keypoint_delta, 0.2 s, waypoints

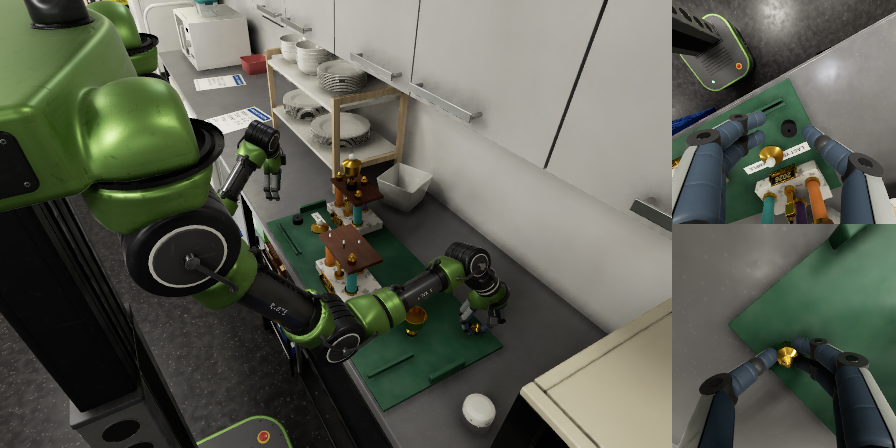R 351 828 629, 0 100 0, -100 0 8, 15, tips 0 -15 145, 12 17 146, -12 17 147. L -197 714 1073, 0 100 0, 10 0 100, 39, tips 0 28 145, 12 -28 147, -12 -28 146. Base. Camera 1856, 0 62 78, 100 1 0

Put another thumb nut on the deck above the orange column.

R496483503485500502514500499t500507498i500495499m500492497 L500500500500500504499500495t500500500i500500500m500500500 B500500500
